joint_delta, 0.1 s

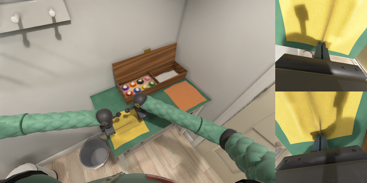R joints 32 26 -66 109 39 -97 126, 562 4 14, 0 0 -100, 85 53 0, 2. L joints 40 54 -85 127 -136 80 18, 447 192 14, 0 0 -100, -85 -53 0, 2. Torso joints 838. Base. Head 2 50. Camera 138 5 813, 64 2 -77, 4 -100 0

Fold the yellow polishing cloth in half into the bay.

R499501500499500501500499 L498500500499500496499498 B500500500
